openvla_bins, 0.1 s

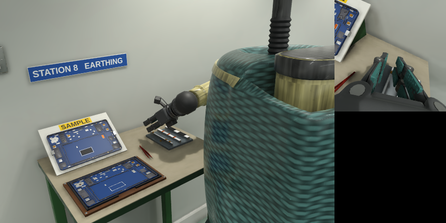R -67 56 1198, -60 38 71, 65 -29 70, 24. Camera 1337, -4 -94 -35

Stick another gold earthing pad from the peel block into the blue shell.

129 128 131 129 138 131 55
